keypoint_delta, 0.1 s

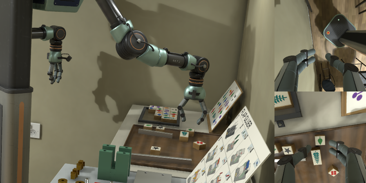R 273 485 1764, 0 100 0, 98 0 -22, 46, tips 0 -32 146, 12 31 147, -12 31 147. L -377 441 2119, -1 100 0, -25 0 -97, 25, tips 0 22 145, 12 -21 146, -12 -21 146. Base. Camera 560, 2 21 98, 100 -9 0

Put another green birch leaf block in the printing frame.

R500507500496499502505499500t500500500i500500500m500500500 L500500500499500496501500504t500501499i500500500m500500500 B500500500
